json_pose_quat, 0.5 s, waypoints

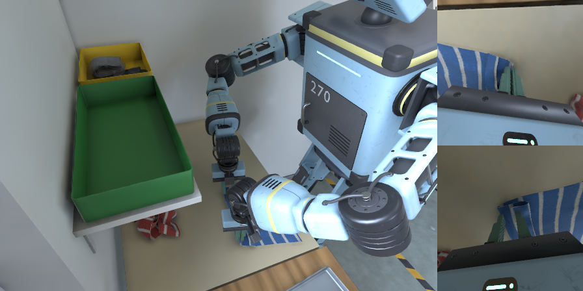R 395 -48 803, -5 2 -100, -96 28 6, 24. L 438 139 803, -1 0 -100, 96 -27 -1, 2. Base. Camera 669 521 1553, -29 -71 -65, -93 36 1
{"right": {"position": [0.395, -0.048, 0.803], "rotation": [0.016, 0.599, -0.800, -0.024], "gripper": 0.024}, "left": {"position": [0.438, 0.139, 0.803], "rotation": [0.005, -0.796, -0.605, 0.002], "gripper": 0.002}, "base": [0.000, 0.000, 0.000]}

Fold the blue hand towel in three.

{"right": {"position": [0.407, -0.047, 0.799], "rotation": [0.019, 0.599, -0.800, -0.028], "gripper": 0.036}, "left": {"position": [0.441, 0.139, 0.819], "gripper": 0.000}}
